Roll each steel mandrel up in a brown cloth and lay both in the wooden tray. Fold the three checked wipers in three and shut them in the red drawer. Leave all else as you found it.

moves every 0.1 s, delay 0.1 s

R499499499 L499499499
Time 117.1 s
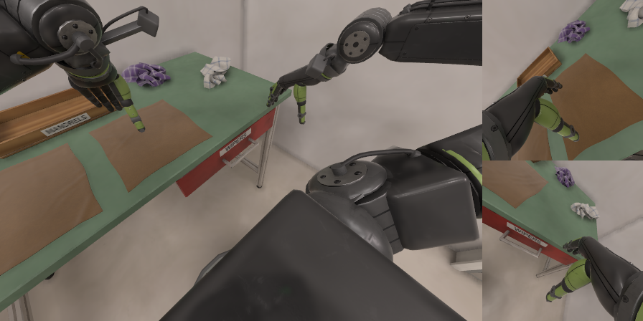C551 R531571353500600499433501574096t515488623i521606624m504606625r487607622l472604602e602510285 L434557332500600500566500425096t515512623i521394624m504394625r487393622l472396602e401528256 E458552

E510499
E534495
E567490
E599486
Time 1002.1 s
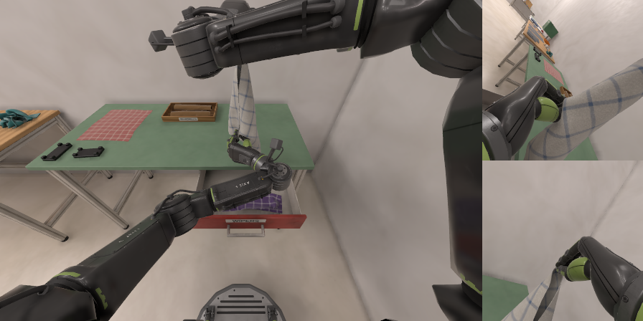C544 R497521377526557578518418554000t514543624i520550625m505549626r488547622l472549610e549499294 L496586371492500600600500508000t516462625i523450626m504451626r487453621l472451609e457598300 E500545

L501500499
hold
hold
L500499499
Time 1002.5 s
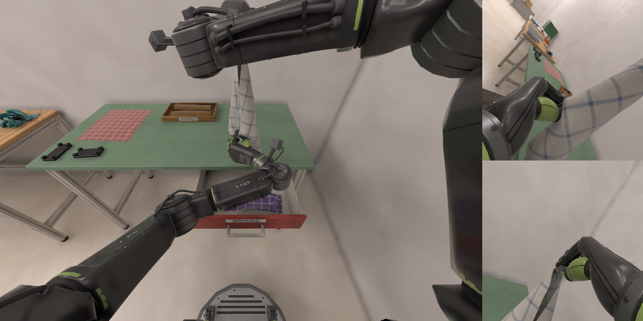C544 R497521377526557578518418554000t514543624i520550625m505549626r488547622l472549610e549499294 L497586371492500600600500508000t516462625i523450626m504451626r487453621l472451609e457598300 E500545

hold
L500499499
L501499499
hold
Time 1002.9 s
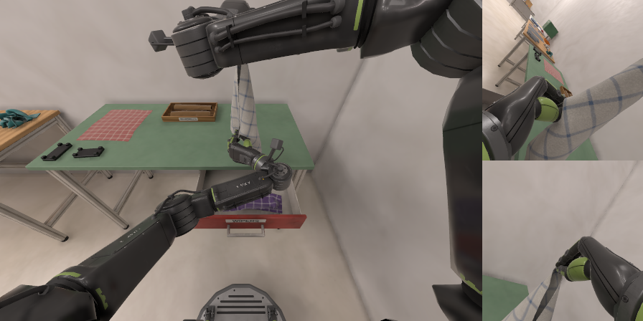C544 R497521377526557578518418554000t514543624i520550625m505549626r488547622l472549610e549499294 L497586371492500600600500508000t516462625i523450626m504451626r487453621l472451609e457598300 E500545

L500499499
hold
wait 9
L496498498500502500500
L492498497500503500500e485499504
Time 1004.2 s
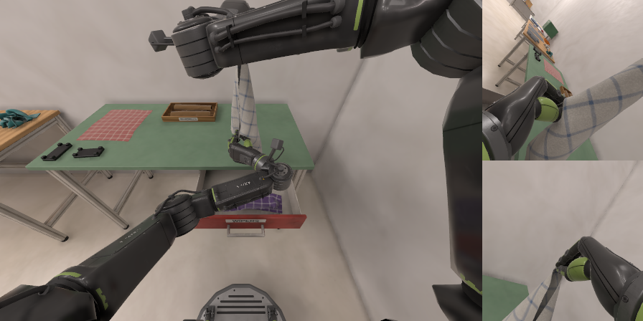C544 R497521377526557578518418554000t514543624i520550625m505549626r488547622l472549610e549499294 L497586371492500600600500508000t516462625i523450626m504451626r487453621l472451609e457598300 E500545

L490498497500504500500e481501502
L489496497500505500500e481506498
L488497496500506500500e480509495
L487496496500507500500e478509495
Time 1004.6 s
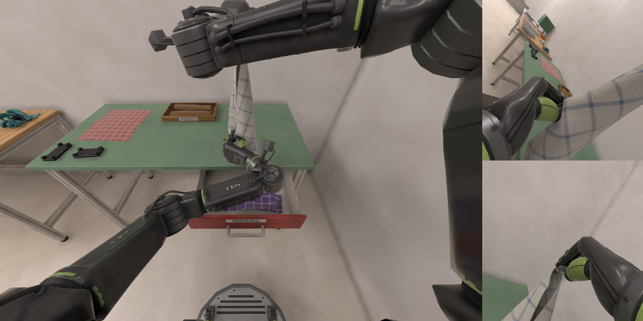C544 R497521377526557578518418554000t514543624i520550625m505549626r488547622l472549610e549499293 L494585371498500600600500502000t516462625i523450626m504451626r487453621l472451609e450599300 E500545

L487496496500507500500e478509494
L487497496501506500500e479508493
L487497496501506500500e479508492
L487496496500507500500e478508492
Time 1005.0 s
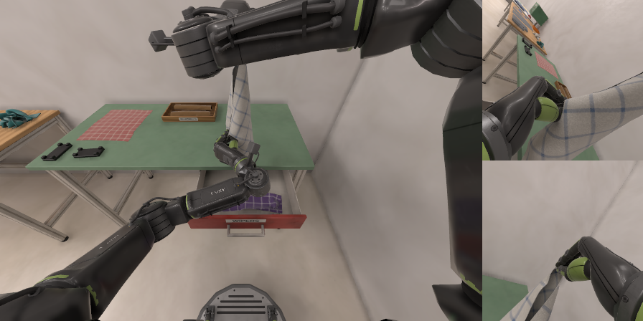C544 R497521377526557578518418554000t514543624i520550625m505549626r488547622l472549610e549499294 L488584369508500600600500492000t516462625i523449626m504451626r487453621l472451609e441603298 E500545

L487496496500507500500e479508491
L487496496501506500500e480506491
L488497496501506500500e482506491
L490497497500506500500e484506490
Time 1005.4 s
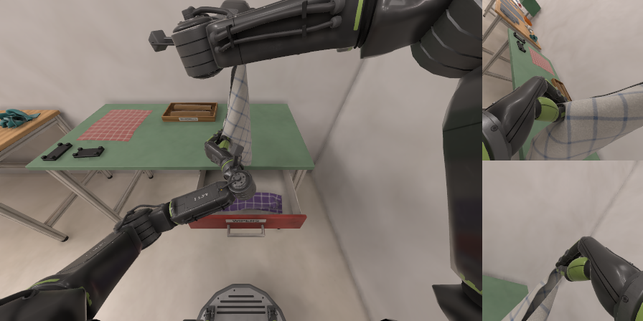C544 R497521377526557578518418554000t514543624i520550625m505549626r488547622l472549610e549499294 L482583368519500598598500481000t516462625i523449626m504451626r487453621l472451609e432606294 E500545

L491497497500505500500e487505491
L492497497500504500500e489504492
hold
hold
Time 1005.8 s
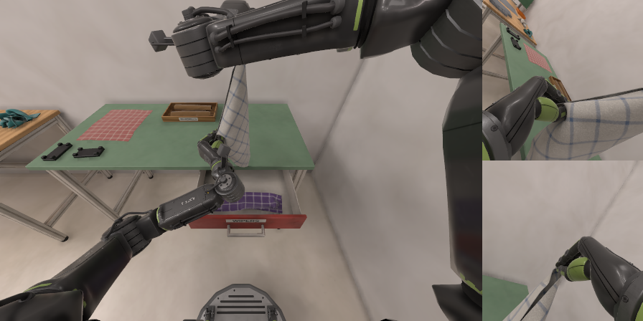C544 R497521377526557578518418554000t514543624i520550625m505549626r488547622l472549610e549499294 L479582367526500596596500474000t516462625i523449626m504451626r487453621l472451609e425609290 E500545

hold
hold
hold
hold
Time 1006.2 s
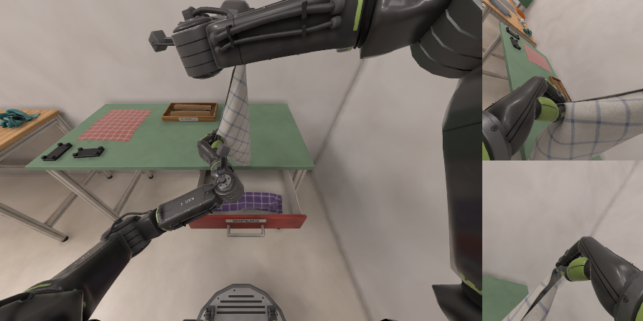C544 R497521377526557578518418554000t514543624i520550625m505549626r488547622l472549610e549499294 L479582367526500596596500474000t516462625i523449626m504451626r487453621l472451609e425609290 E500545

hold
hold
hold
hold
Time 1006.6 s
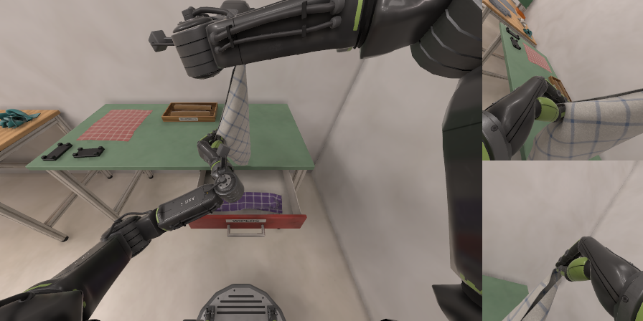C544 R497521377526557578518418554000t514543624i520550625m505549626r488547622l472549610e549499294 L479582367526500597597500474000t516462625i523449626m504451626r487453621l472451609e425609290 E500545

hold
hold
L501499498
hold
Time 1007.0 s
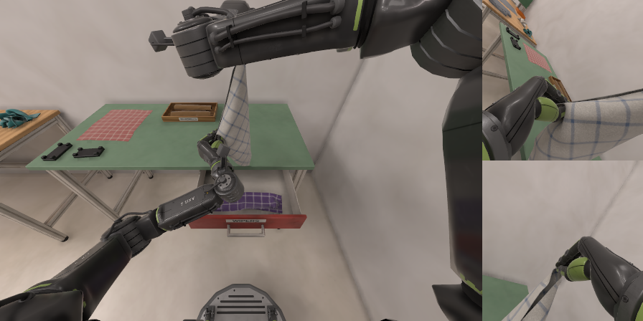C544 R497521377526557578518418554000t514543624i520550625m505549626r488547622l472549610e549499294 L479582367526500597597500474000t516462625i523449626m504451626r487453621l472451609e425609290 E500545

L501499499
hold
hold
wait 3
R504500498499498500500 L499498498501502503500
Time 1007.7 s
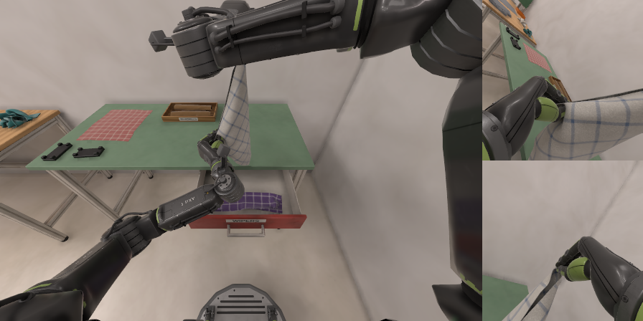C544 R497521377526557578518418554000t514543624i520550625m505549626r488547622l472549610e549499294 L479582367526500596596500474000t516462625i523449626m504451626r487453621l472451609e425609290 E500545

R507502497498496499500 L498498497501504506500e491503493
R509503496498495499500 L497499497501504508500e490506490
R509503495498494499500 L497499497501505509500
R509504496497494499500 L496498497501505509500
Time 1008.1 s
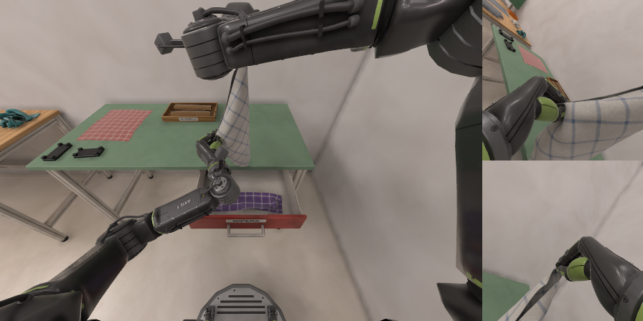C544 R499522376523559578514419557000t514543624i520550625m505549626r488547622l472549610e554499293 L478582367530501595595508470000t516462625i523449626m504451626r487453621l472451609e422610287 E500545

R509504496497494499500 L496498497501505509500
R510505496497494499500 L496498497502505510500
R511505496497493499500 L495497497502506511500
R511505495497493499500 L495497497501506511500
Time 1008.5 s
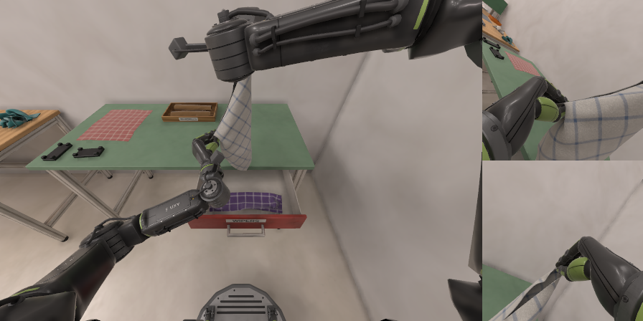C544 R502524375517562577508422562000t514543624i520550625m505549626r488547622l472549610e563499292 L476582366537504593590522463000t515461625i523449626m504451626r487453621l472451609e414608286 E500545

R511505495496493499500 L496497497501506511500
R510506495496492499500e521501495 L496497497502506511500
R511506495496492499500 L495497497502507512500
R511506495497492498500 L496496497502507512500
